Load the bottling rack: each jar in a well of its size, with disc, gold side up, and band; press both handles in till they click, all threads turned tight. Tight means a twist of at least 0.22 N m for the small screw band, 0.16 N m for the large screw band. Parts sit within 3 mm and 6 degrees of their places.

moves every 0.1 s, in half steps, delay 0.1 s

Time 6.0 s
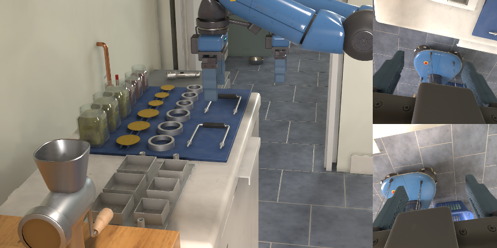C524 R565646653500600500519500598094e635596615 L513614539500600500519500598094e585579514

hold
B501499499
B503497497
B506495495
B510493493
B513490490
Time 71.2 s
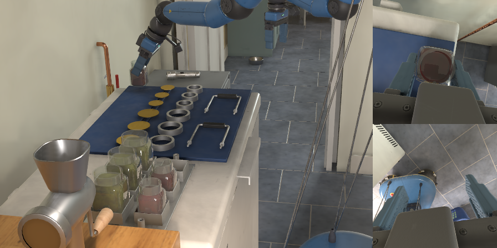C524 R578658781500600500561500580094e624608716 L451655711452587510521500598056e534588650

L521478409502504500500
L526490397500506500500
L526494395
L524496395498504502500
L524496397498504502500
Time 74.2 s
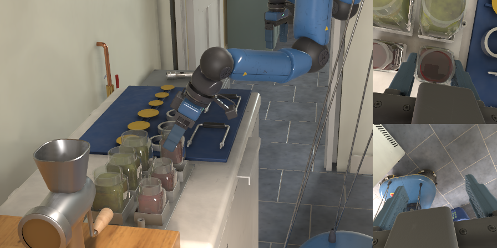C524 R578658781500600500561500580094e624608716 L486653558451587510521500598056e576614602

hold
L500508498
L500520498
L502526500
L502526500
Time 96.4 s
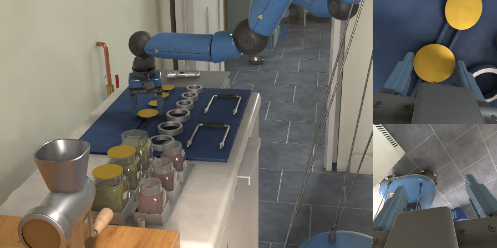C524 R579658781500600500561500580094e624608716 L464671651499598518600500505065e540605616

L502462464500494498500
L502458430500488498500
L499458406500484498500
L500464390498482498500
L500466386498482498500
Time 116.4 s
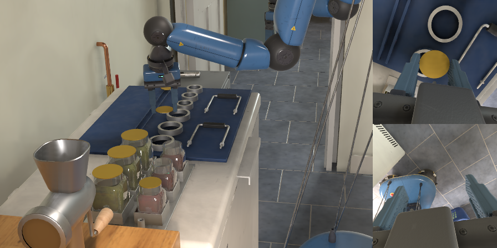C524 R579658781500600500561500580094e624608716 L480651604498598518599500510047e558612602

L509482370498474504500
L507484370498476504500
L505486370498476502500
L501490370498476500500
L499494372498476498500
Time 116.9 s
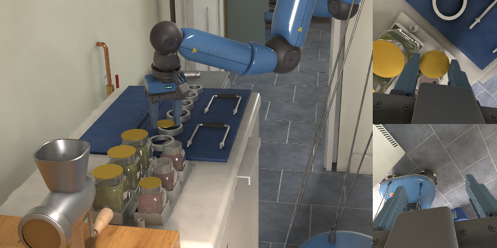C524 R579658781500600500561500580094e624608716 L482646569491598516594503534047e556611593

L497500376500476498500
L496504386500478498500
L499504416500484498500
L499504448500490498500
L499502474498494498500
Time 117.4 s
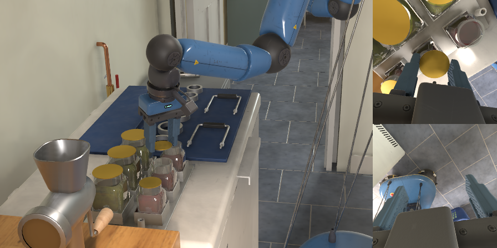C524 R578658781500600500561500580094e624608716 L482646538490598515585500552047e548605579

hold
hold
hold
L500508500
L500516500
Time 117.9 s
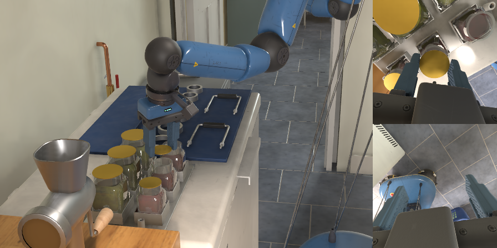C524 R579658781500600500561500580094e624608716 L482646535491599514584500554047e547604577

L500520500
L500520500
L500518500
L500516500
L502512500
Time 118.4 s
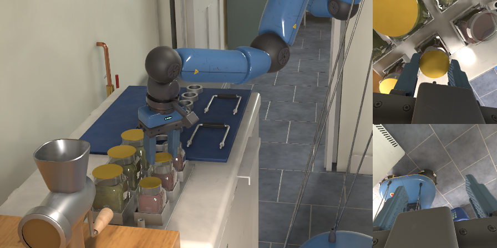C524 R579658781500600500561500580094e624608716 L482652535491599514584500554047e547605578

L502508500
L500504500
hold
hold
L500500500500500500511
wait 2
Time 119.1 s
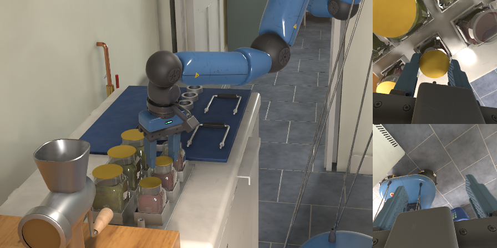C524 R579658781500600500561500580094e624608716 L482654535491599514584500554047e547605578

hold
hold
hold
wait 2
L502482498
L504466504500500502503
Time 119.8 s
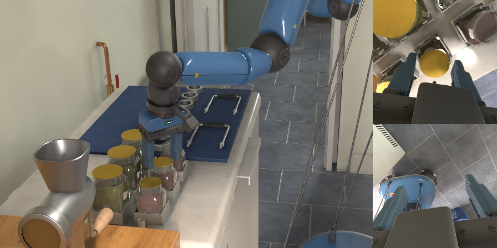C524 R579658781500600500561500580094e624608716 L482653535491599514584500554058e547605578

L504464536502504502500
L504470576502508502500
L500478604502510504500
L499488622502510504500
L499496628504510502500
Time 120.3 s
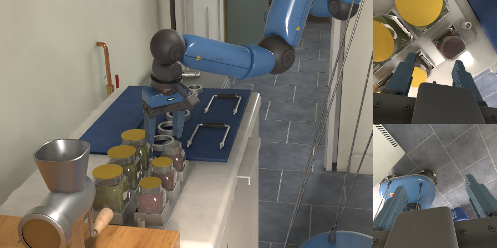C524 R579658781500600500561500580094e624608716 L482645553489598516587502549061e552608585

L499502628504512500500
L497506628506512498500
L495508628506512498500
L495508626506512498500
L493510628506514498500
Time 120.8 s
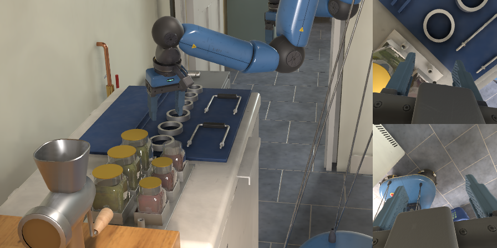C524 R579658781500600500561500580094e624608716 L482646589491598520592500539061e560612598

L493512628506514498500
L493510628506512500500
L491510628508512500500
L493512628508512498500
L491510628506512500500
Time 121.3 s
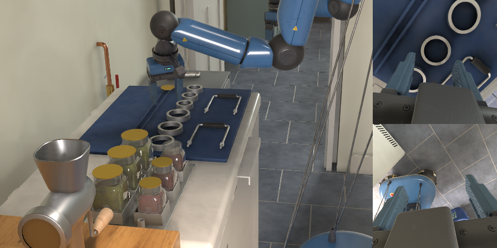C524 R579658781500600500561500580094e624608716 L480649624495597525596497528061e561612604

L491510628506512500500
L493512628506512500500
L493512628506512502500
L491510628504510502500
L491510628504510502500
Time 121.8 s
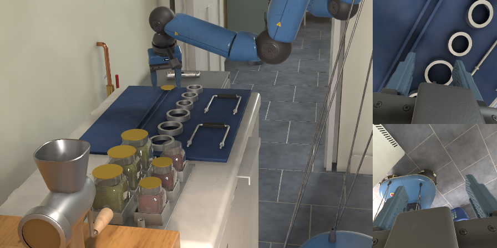C524 R578658781500600500561500580094e624608716 L479653660498596529599497516061e554610612

L491510628506510502500
L491512626506510502500
L491514622506508504500
L494516610504506504500
L495512582504506502500
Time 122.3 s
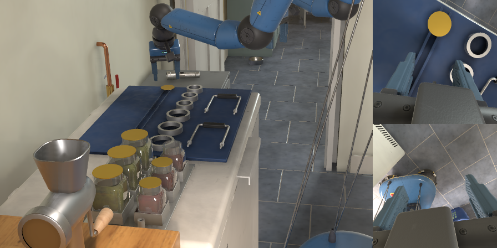C524 R578658781500600500561500580094e624608716 L477656694499594533600499507061e544604627

L495506550502504502500
L497502522
L500500506
L500500500502500500500
hold
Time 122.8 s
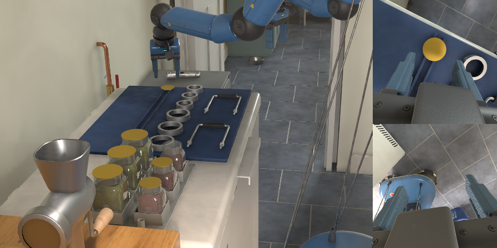C524 R579658781500600500561500580094e624608716 L476658704499594534600500505061e540600634

L500502500
L498512506
L497526510
L499536514
L499542516
